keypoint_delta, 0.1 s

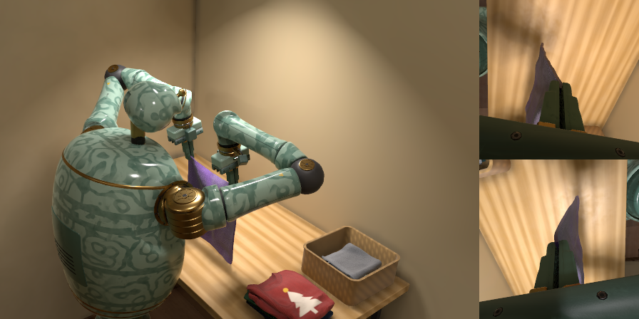R 23 725 1375, 14 98 12, -75 19 -64, 3. L -128 722 1567, 16 98 14, 75 -21 62, 3. Base. Camera 1041, 2 42 91, 100 -6 0

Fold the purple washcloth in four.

R498513497497502497504500503 L497513499497502497503500503 B500500500
